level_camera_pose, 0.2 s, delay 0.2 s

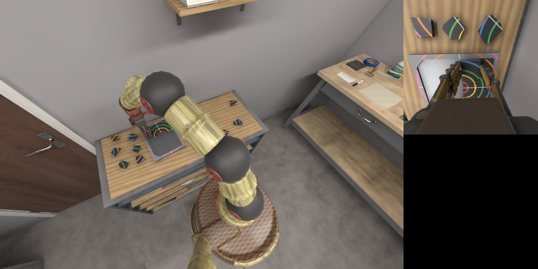R -345 800 491, -1 100 0, -54 0 84, 52. Base. Camera 869, 0 86 51, 100 -1 0
R414700373499600500446500584052 B500500500

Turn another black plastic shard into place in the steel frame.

R414702373500600500446500584046
